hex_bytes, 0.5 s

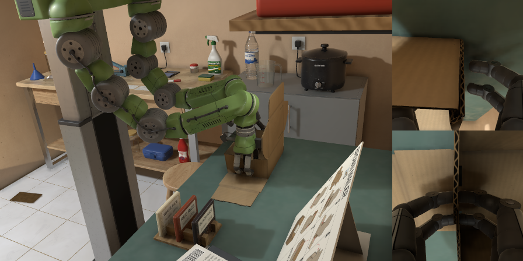R 116 655 1076, 1 100 0, 44 0 90, 0, tips 18 -8 130, 18 6 130, -18 8 129, -18 -7 130. L 190 657 1276, 33 92 -19, 44 3 90, 27, tips 19 21 130, 18 -22 131, -18 -22 131, -18 22 131. Base. Camera 672, -4 41 91, 100 9 0

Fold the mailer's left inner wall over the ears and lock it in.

800800800800800800FFF7FF80C7FB8007F37F28007F37F380080E7F37EB7DE7E09577DA82AD5F8007C58018008008008007FC7F98007A2800800800800
